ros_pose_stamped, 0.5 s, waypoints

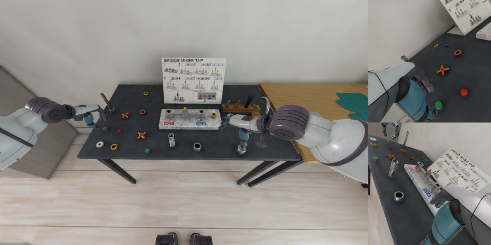R 524 -226 898, 1 0 -100, 83 55 1, 119, tips 21 -14 152, 30 130 154, 6 130 155. L 637 495 850, 1 0 -100, -99 10 -1, 36, tips 21 -30 153, 33 -86 154, 9 -86 154. Base. Head 1 52. Camera 203 2 1409, 62 1 -78, 2 -100 0
right_pose: {position: {x: 0.5242, y: -0.2260, z: 0.8983}, orientation: {x: 0.472, y: 0.881, z: 0.003, w: 0.004}}
right_gripper: {position: 0.1190}
right_thumb: {thumb_x: 0.0213, thumb_y: -0.0136, thumb_z: 0.1519}
right_index: {index_x: 0.0299, index_y: 0.1296, index_z: 0.1536}
right_middle: {middle_x: 0.0058, middle_y: 0.1303, middle_z: 0.1545}
left_pose: {position: {x: 0.6373, y: 0.4951, z: 0.8504}, orientation: {x: -0.671, y: 0.741, z: -0.001, w: 0.005}}
left_gripper: {position: 0.0356}
left_thumb: {thumb_x: 0.0213, thumb_y: -0.0300, thumb_z: 0.1531}
left_index: {index_x: 0.0333, index_y: -0.0859, index_z: 0.1545}
left_middle: {middle_x: 0.0089, middle_y: -0.0861, middle_z: 0.1541}
base: {forward: 0.0000, left: 0.0000, turn_left: 0.000}
head: {pan: 0.017, tilt: 0.901}

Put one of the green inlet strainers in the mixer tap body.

right_pose: {position: {x: 0.5243, y: -0.2263, z: 0.8985}, orientation: {x: 0.472, y: 0.881, z: 0.003, w: 0.004}}
right_thumb: {thumb_x: 0.0212, thumb_y: -0.0135, thumb_z: 0.1519}
right_index: {index_x: 0.0325, index_y: 0.1296, index_z: 0.1536}
right_middle: {middle_x: 0.0083, middle_y: 0.1303, middle_z: 0.1545}
left_pose: {position: {x: 0.6369, y: 0.4951, z: 0.8461}, orientation: {x: -0.671, y: 0.741, z: 0.000, w: 0.005}}
left_gripper: {position: 0.0362}
left_thumb: {thumb_x: 0.0215, thumb_y: -0.0297, thumb_z: 0.1531}
left_index: {index_x: 0.0333, index_y: -0.0861, index_z: 0.1545}
left_middle: {middle_x: 0.0089, middle_y: -0.0867, middle_z: 0.1543}
base: {forward: 0.0001, left: -0.0001, turn_left: 0.000}
